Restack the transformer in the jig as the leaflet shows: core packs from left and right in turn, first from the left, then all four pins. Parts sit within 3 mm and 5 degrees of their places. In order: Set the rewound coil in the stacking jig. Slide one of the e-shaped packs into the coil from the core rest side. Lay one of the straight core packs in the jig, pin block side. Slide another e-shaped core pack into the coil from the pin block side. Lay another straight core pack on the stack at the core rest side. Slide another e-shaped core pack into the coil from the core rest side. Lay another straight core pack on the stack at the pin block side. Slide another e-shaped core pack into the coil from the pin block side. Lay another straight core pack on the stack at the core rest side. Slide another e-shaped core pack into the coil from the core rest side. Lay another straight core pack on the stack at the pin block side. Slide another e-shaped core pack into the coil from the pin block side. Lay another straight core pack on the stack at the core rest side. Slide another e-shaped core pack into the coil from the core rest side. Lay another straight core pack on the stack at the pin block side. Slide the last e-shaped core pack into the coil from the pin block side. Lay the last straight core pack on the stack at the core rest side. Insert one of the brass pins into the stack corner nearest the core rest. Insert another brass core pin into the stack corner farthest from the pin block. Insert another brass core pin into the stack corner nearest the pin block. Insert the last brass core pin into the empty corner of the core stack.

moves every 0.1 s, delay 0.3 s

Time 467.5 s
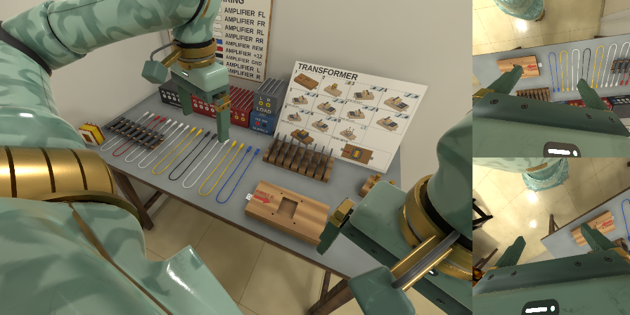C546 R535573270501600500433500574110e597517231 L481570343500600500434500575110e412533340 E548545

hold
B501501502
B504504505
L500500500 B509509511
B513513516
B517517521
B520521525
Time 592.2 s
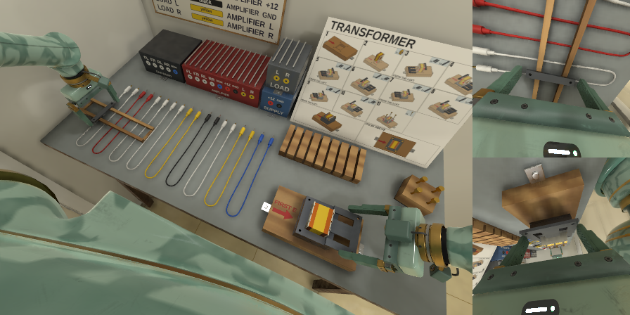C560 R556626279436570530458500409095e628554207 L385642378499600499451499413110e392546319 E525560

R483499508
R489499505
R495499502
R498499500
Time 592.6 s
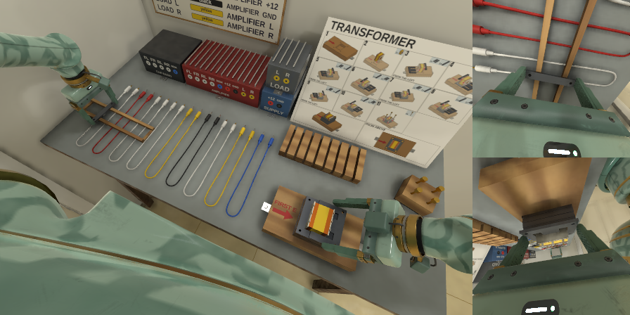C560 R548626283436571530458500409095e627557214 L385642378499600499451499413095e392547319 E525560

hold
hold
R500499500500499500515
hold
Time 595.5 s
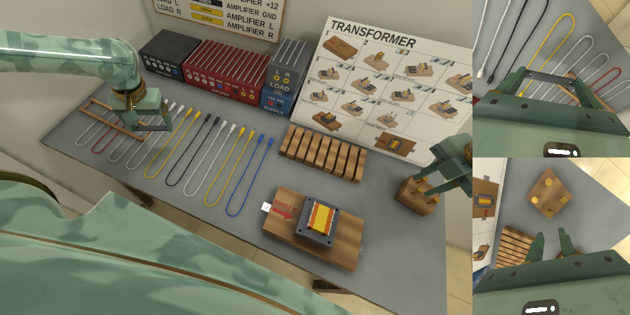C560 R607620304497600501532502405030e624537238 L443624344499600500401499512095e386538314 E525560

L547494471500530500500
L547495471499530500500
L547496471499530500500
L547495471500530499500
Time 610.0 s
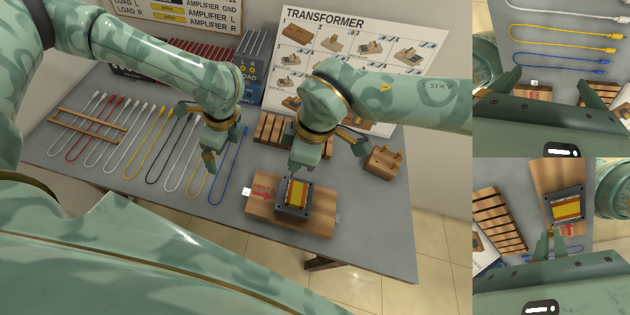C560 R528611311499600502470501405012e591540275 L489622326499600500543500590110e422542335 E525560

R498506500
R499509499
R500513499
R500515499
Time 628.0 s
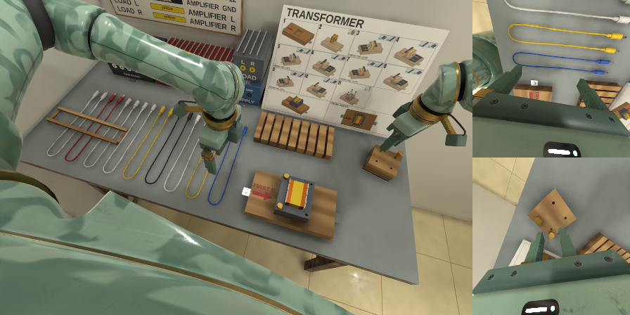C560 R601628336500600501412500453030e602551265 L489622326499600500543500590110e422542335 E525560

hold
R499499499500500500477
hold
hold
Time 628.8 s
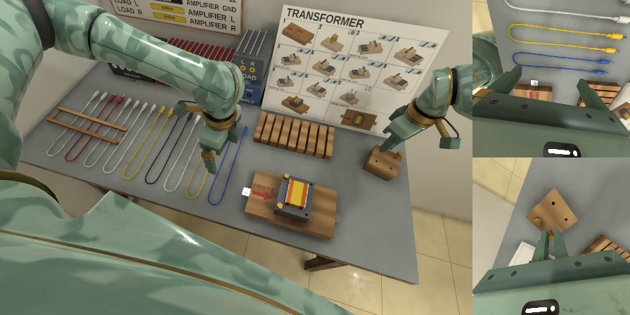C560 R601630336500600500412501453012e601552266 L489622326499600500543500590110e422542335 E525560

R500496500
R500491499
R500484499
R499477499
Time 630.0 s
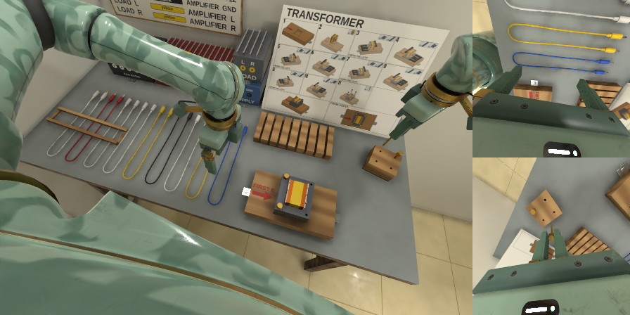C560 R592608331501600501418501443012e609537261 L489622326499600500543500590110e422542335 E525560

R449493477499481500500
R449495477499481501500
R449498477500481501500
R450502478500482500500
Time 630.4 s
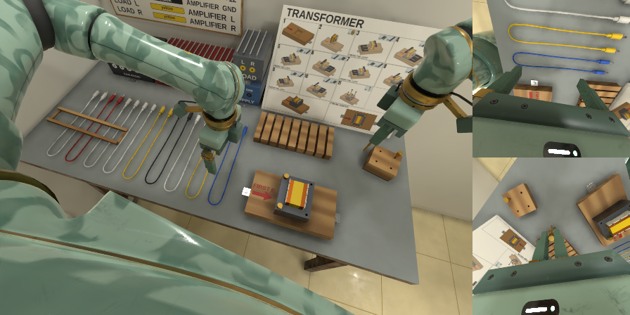C560 R571603322501600501436502423012e609532261 L489622326499600500543500590110e422542335 E525560

R455509480500484500500
R463515483499487501500
R475517488499491501500
R486516493500495500500
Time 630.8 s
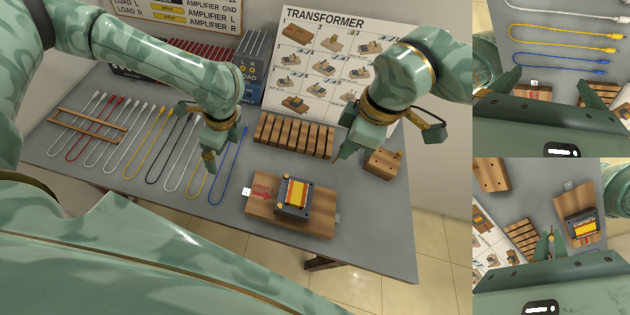C560 R552603313501600501457502410012e605532265 L489622326499600500543500590110e422542335 E525560

R494512496
R498506499
hold
hold
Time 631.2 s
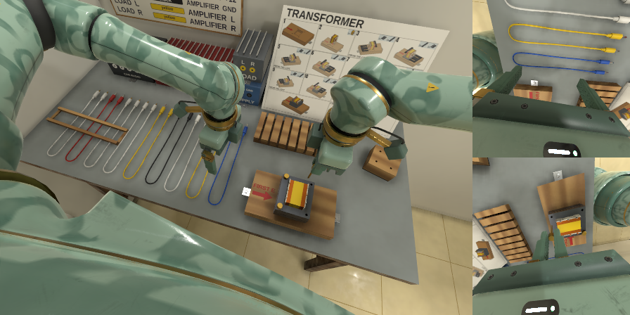C560 R540610308500600501470501405012e600536269 L489622326499600500543500590110e422542335 E525560

hold
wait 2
R503500498
R505500497
R507501497500500501500
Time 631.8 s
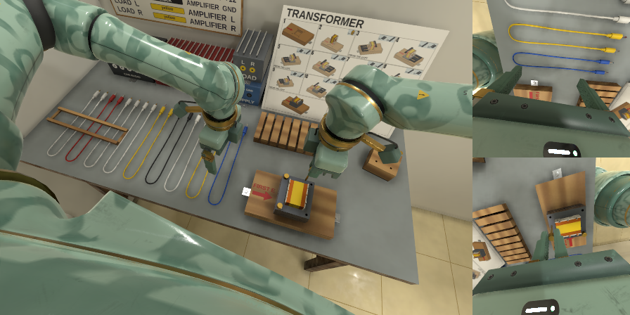C560 R540611308500600501470501404012e600537269 L489622326499600500543500590110e422542335 E525560

R508501497
R506502497
R503503498
R502506499
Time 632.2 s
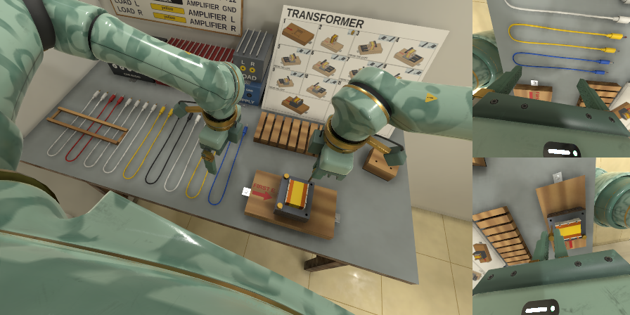C560 R542612307499600501470501404012e601538268 L489622326499600500543500590110e422542335 E525560

R501509500
R500513500
R500515499
R500517499
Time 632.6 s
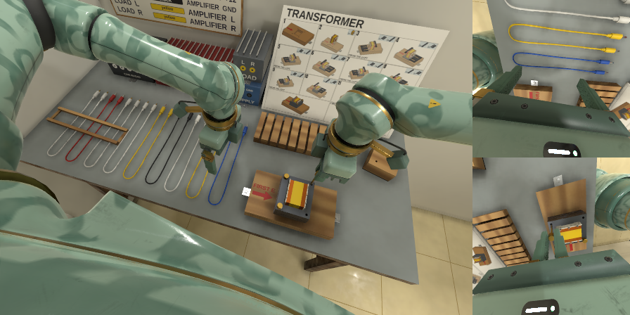C560 R544615306499600501470500405012e603539267 L489622326499600500543500590110e422542335 E525560

R500518500
R500517500
R499513500
R499509499
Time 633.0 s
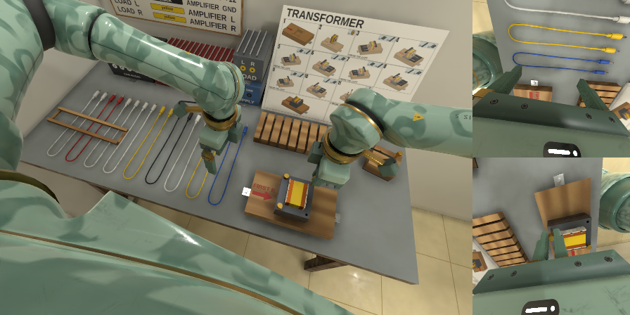C560 R544622306499600501470500405012e602544267 L489622326499600500543500590110e422542335 E525560

R500505499
hold
hold
hold
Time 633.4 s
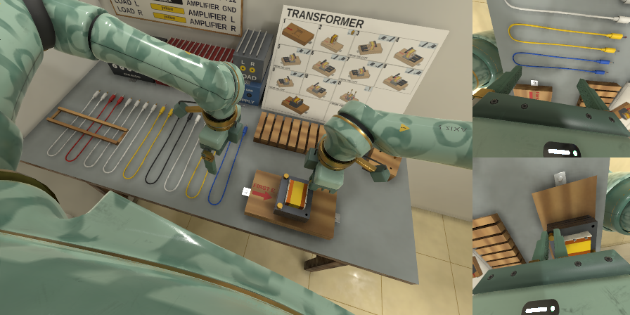C560 R543626306499600501470501404012e601547267 L489622326499600500543500590110e422542335 E525560

hold
R500500500500500500512
hold
hold
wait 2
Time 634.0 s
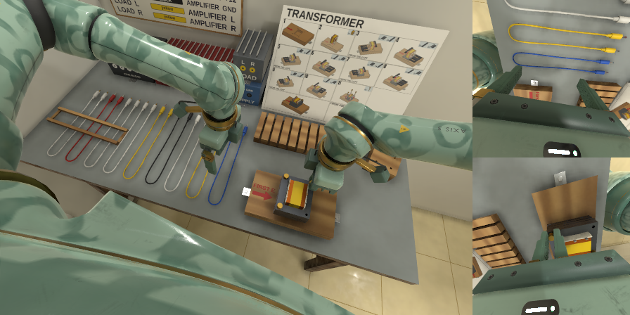C560 R544627307499600501470501405024e601547267 L489622326499600500543500590110e422542335 E525560

hold
R501494500
R504488501500501500500
R513482504500504500500
R523478508500508500506e511483492
R534480512500512500500
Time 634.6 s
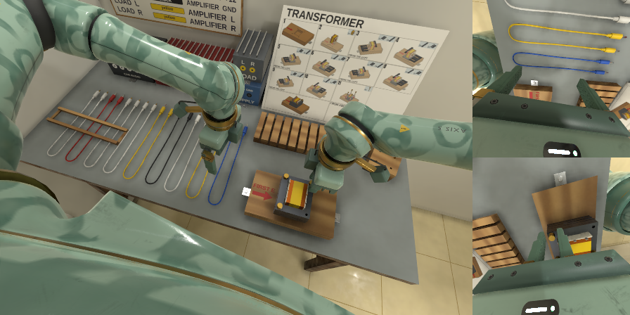C560 R544626307499600501470501404024e602547267 L489622326499600500543500590110e422542335 E525560

R542484515500515500500
R546488516500516500500
R548491517500517499500
R548495516499517499500
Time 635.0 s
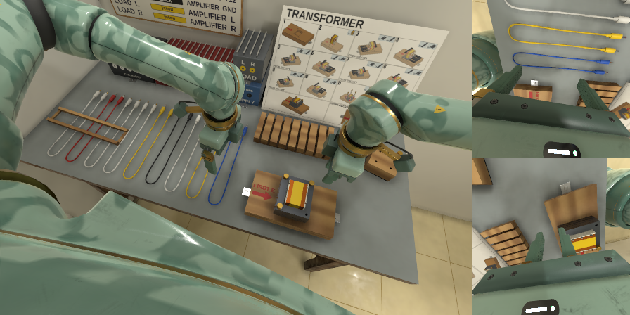C560 R553618310499600501460501408030e607541263 L489622326499600500543500590110e422543335 E525560

R548497517500517500500
R549499517500517500500
R548501516500516499500
R548505516500516499500
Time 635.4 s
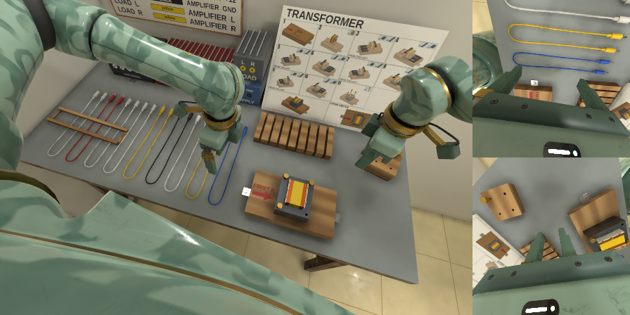C560 R574614318500600500438500421030e612539258 L489622326499600500543500590110e422543335 E525560

R546509516501516499500
R539515513501514499500
R529520510500510499500
R517520507500505499500
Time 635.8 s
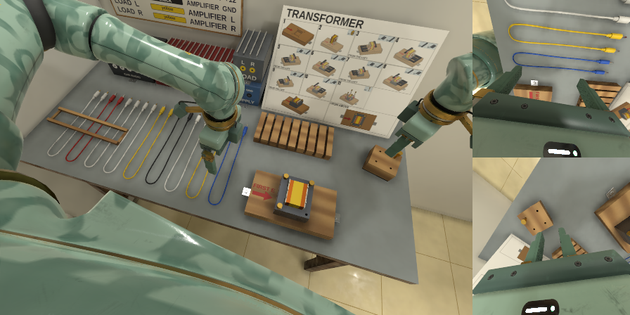C560 R598615326499600500419500442030e612542257 L489622326499600500543500590110e422543335 E525560

R508517504501502499500
R503511501
R500505500
hold
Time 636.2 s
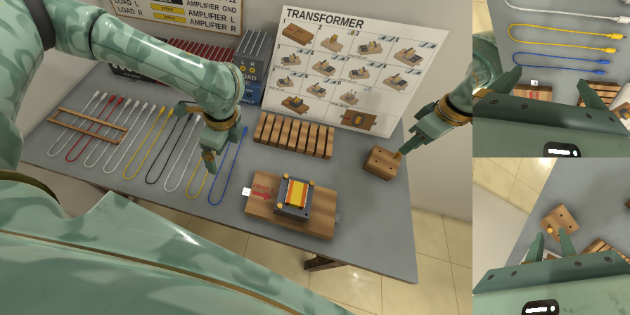C560 R609623330500600500412500453030e609547260 L489622326499600500543500590110e422542335 E525560

hold
hold
hold
hold
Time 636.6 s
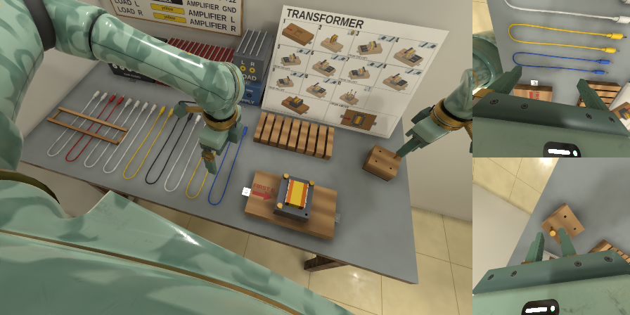C560 R609626330500600501412501453030e608548260 L489622326499600500543500590110e422543335 E525560

R499503500
R499507499
R498509499
R499509500
R499507500
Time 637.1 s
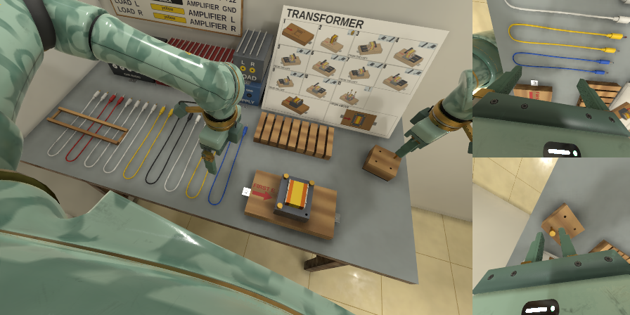C560 R609627330500600501412500453030e608549260 L489622326499600500543500590110e422543335 E525560

R500504499
R500502499
hold
hold
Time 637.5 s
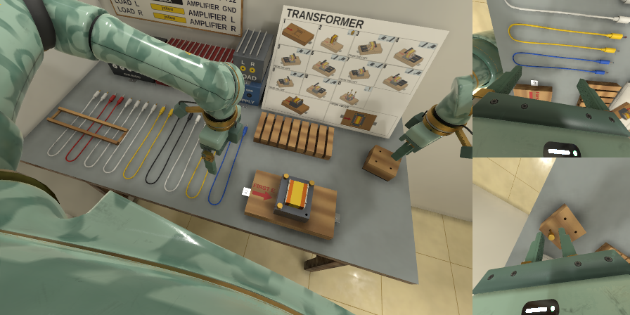C560 R609630330500600501412501453030e607551261 L489622326499600500543500590110e422543335 E525560

R500499500500500500477
hold
hold
hold
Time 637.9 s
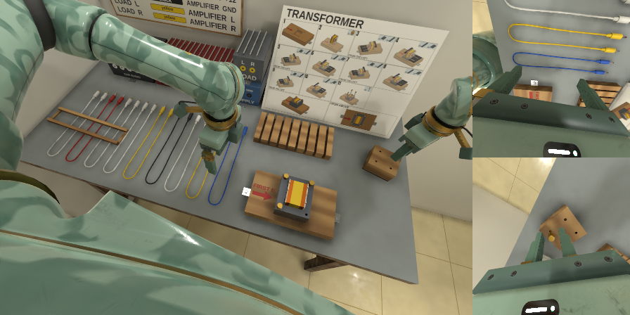C560 R609631330500600501412501453030e607551261 L489622326499600500543500590110e422543335 E525560

hold
hold
R500496500
R500491500
R501484499
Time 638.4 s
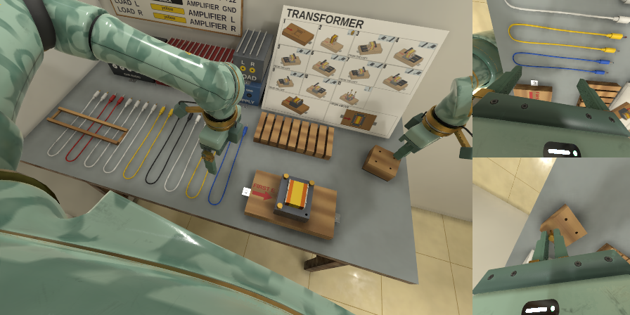C560 R609631330500600501412501453012e607551261 L489622326499600500543500590110e422543335 E525560

R501478499
R498472497
R494469494500499500500
R487469486499496500500
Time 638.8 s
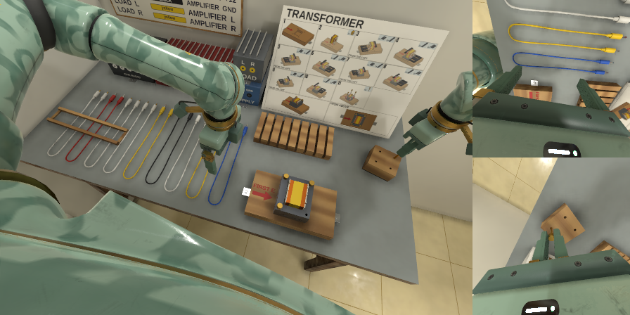C560 R609624330500600501412501453012e609548260 L489622326499600500543500590110e422543335 E525560

R478472478499493501500
R469478471500490501500
R463484466500487501500
R460488465499486500500e510487484
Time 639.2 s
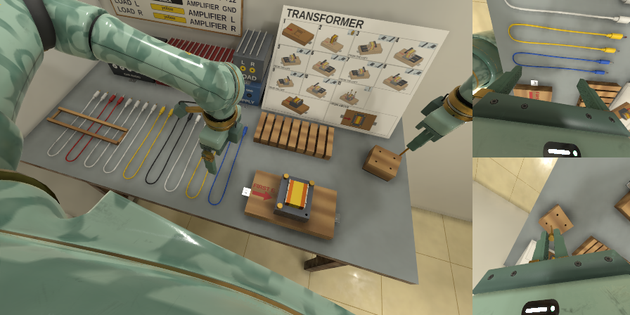C560 R605613326501600501414501450012e613541256 L489622326499600500543500590110e422543335 E525560

R458491466499486500500e506489490
R456492467499486501500e504492493
R456493468499486501500
R455493470499486501500
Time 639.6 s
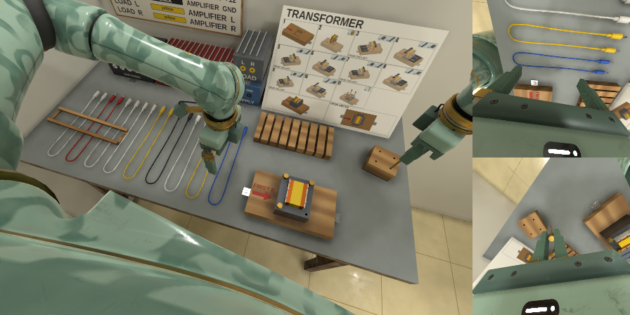C560 R589606312501600501425502434012e619535247 L489622326499600500543500590110e422543335 E525560

R453494473499485501500
R451496475499485500500
R450498478500486500500
R449500483500486501500
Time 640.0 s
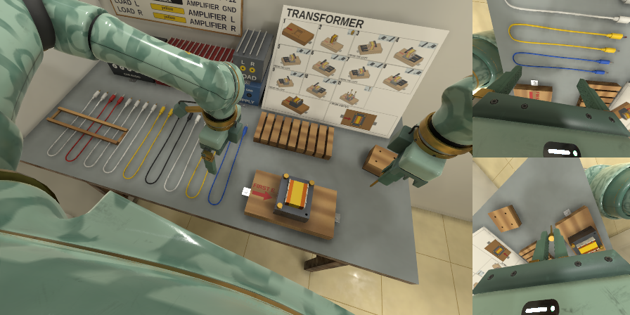C560 R568603297500600501443501418012e619531247 L489622326499600500543500590110e422542335 E525560

R449503487500486501500
R454509492500488500500
R462515496500491500500e473509528
R475518499500494501500
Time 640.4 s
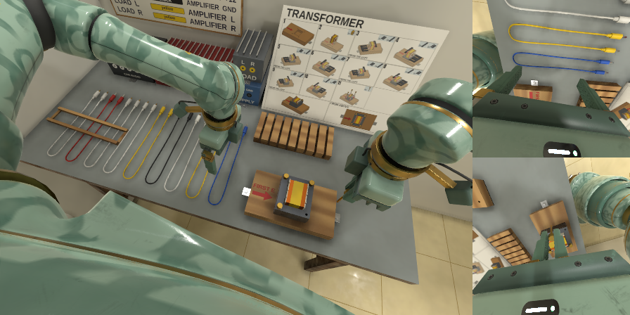C560 R549602290500600501459501409012e614532255 L489622326499600500543500590110e422542335 E525560

R487517501
R496511500
R499505500500500500500
hold
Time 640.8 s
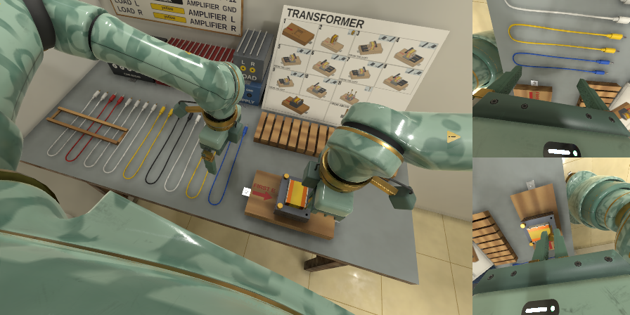C560 R534610288500600501470501405012e603537267 L489622326499600500543500590110e422542335 E525560

hold
hold
hold
hold
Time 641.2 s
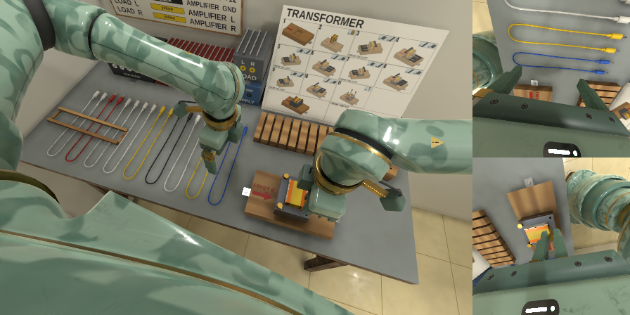C560 R534611289500600501470501405012e602538267 L489622326499600500543500590110e422542335 E525560

R503501498
R505501497500500501500
R507501497499500501500
R508502497499500501500
R506503497
R504504498
R502506499
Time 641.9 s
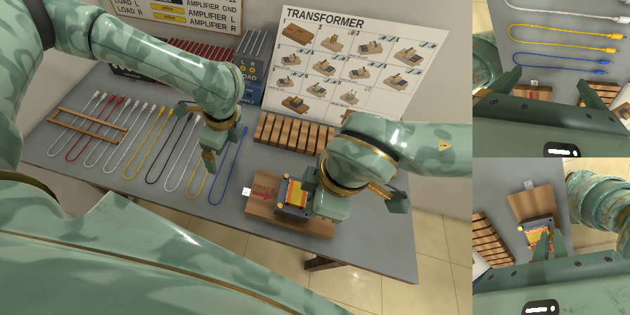C560 R536612288499600500470500405012e605539265 L489622326499600500543500590110e422542335 E525560

R500509500
R500512500
R500515500
R500517500
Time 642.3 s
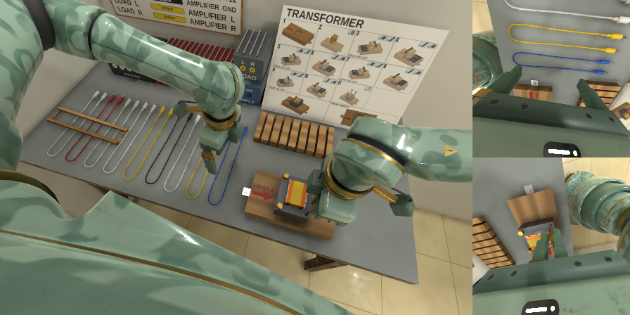C560 R538614287498600500470499404012e606540264 L489622326499600500543500590110e422542335 E525560

R500518499
R500517499
R500514500
R500508500
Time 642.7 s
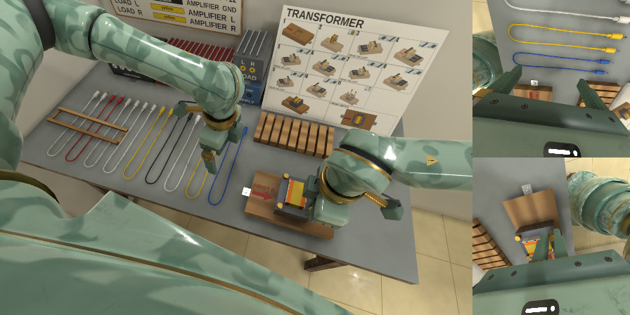C560 R538620287498600500470499404012e605544264 L489622326499600500543500590110e422542335 E525560

R500504500
hold
R500500499
hold
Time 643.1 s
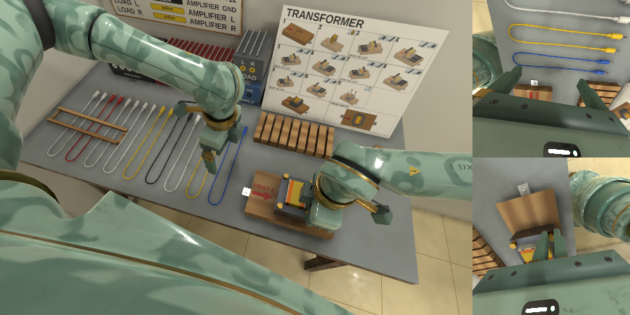C560 R538626287498600500470499405012e604548264 L489622326499600500543500590110e422542335 E525560

hold
R500500500500500500512
hold
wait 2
R499500499
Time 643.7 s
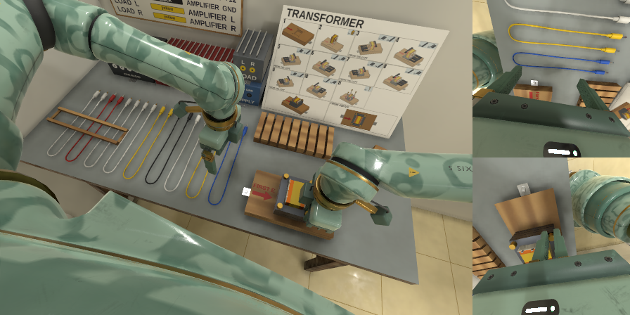C560 R538627287498600500470500405024e604548264 L489622326499600500543500590110e422542335 E525560

hold
hold
hold
R500495500
R500488500e501489501
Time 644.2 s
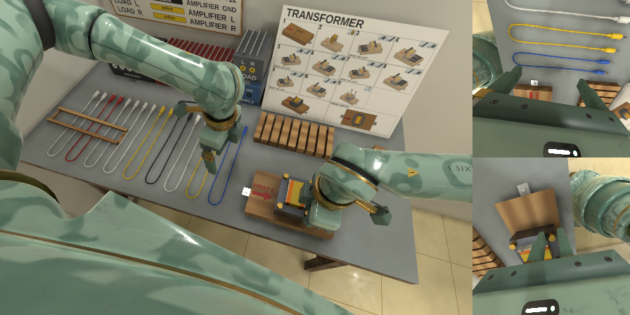C560 R538627287498600500470500405024e604548264 L489622326499600500543500590110e422542335 E525560

R503478499
R506472498
R514470495
R522470493
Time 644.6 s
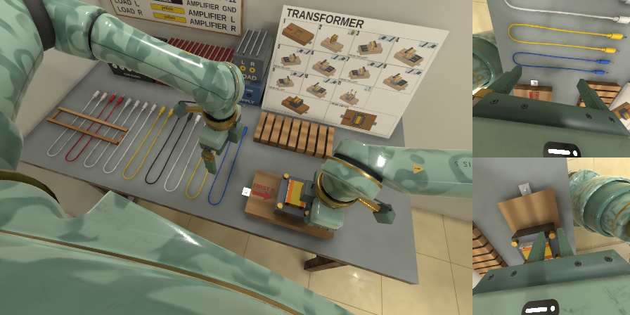C560 R538622287498600500470500404024e605544264 L489622326499600500543500590110e422542335 E525560

R527474491
R529480490
R523486493
R515491495
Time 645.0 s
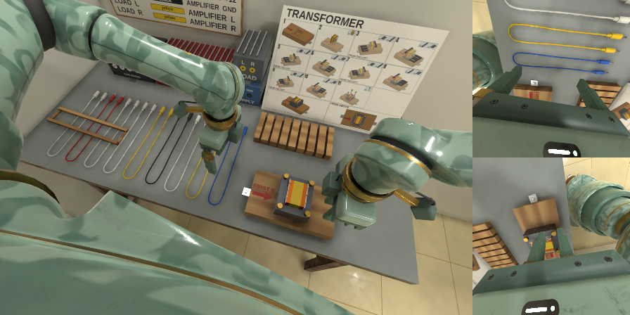C560 R546611285498600501470500404024e611538259 L489622326499600500543500590110e422542335 E525560

R507495497
hold
R500500500
hold
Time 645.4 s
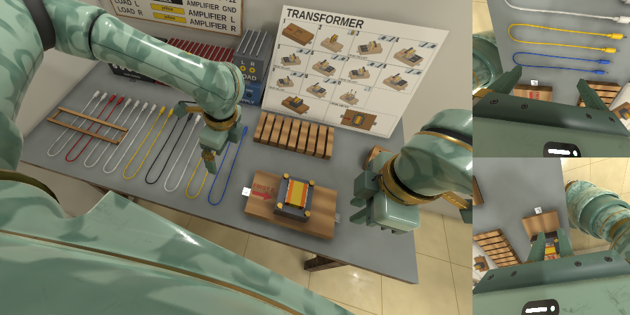C560 R555605282498600500470500404024e618532249 L489622326499600500543500590110e422542335 E525560

hold
hold
hold
hold
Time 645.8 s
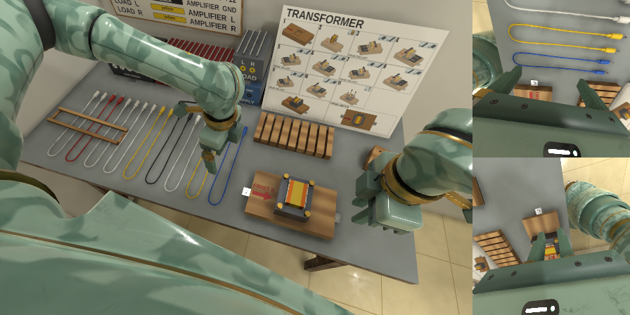C560 R555605282499600500470500404024e618532249 L489622326499600500543500590110e422542335 E525560

hold
hold
hold
hold
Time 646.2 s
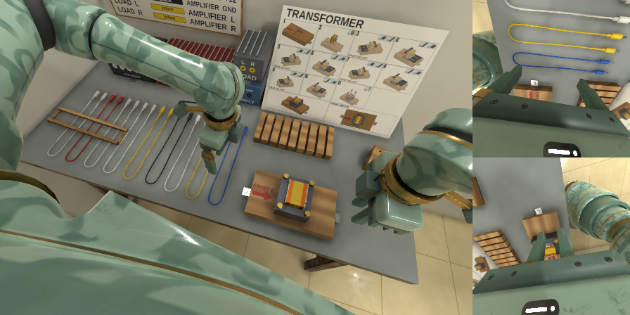C560 R555605282499600500470500404024e618532249 L489622326499600500543500590110e422542335 E525560

done
